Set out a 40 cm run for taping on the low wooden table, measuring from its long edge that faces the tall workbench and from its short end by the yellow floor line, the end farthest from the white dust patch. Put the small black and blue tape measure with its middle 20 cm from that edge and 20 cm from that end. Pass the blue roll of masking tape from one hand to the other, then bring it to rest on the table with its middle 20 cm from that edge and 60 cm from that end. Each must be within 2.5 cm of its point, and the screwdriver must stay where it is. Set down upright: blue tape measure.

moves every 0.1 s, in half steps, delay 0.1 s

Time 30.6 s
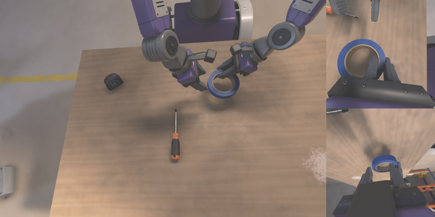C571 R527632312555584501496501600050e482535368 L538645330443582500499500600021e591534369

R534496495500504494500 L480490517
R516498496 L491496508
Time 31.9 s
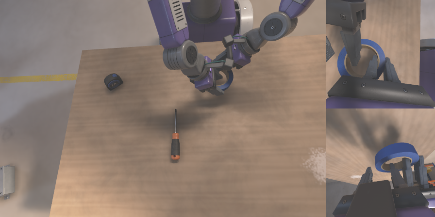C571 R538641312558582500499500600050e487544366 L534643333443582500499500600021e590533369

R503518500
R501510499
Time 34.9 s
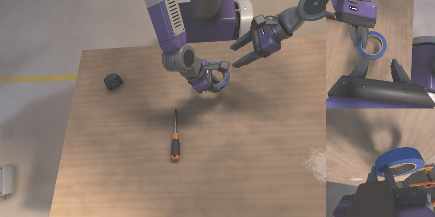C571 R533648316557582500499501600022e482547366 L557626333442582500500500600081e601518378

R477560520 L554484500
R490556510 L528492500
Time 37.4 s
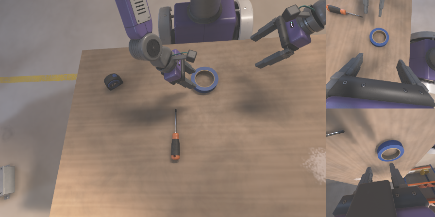C571 R509634319557582500500501600070e469534371 L564623333442582500500500600094e605517380

R460464500501500499531
R475478500
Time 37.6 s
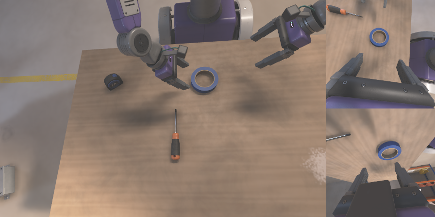C571 R506631319557582500500500600090e467531373 L564623334443582500500500600094e605517380

R489490500
hold
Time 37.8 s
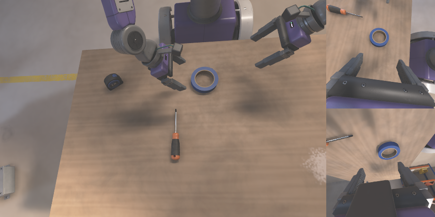C571 R504630319557582500500500600094e466531373 L564623333443582500500500600094e605517380

hold
hold
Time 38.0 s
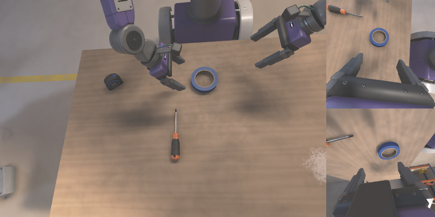C571 R504630319557582500500500600094e466531373 L564623333443582500500500600094e605517380

hold
hold
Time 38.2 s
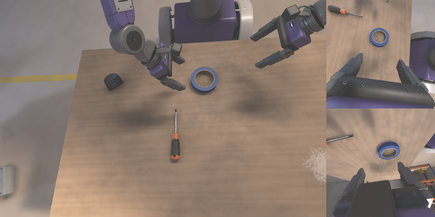C571 R505630319557582500500500600094e466531373 L564623333443582500500500600094e605517380

hold
hold
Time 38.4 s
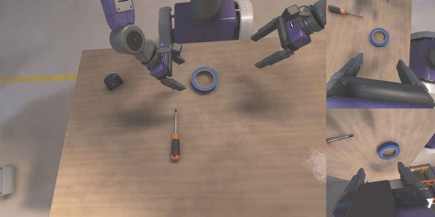C571 R505630319557582500500500600094e467531373 L564623333443582500500500600094e605517380

hold
hold
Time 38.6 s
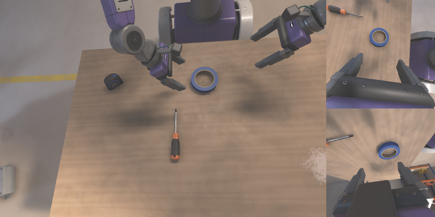C571 R505630319557582500500500600094e467531373 L564623333443582500500500600094e605517380

done
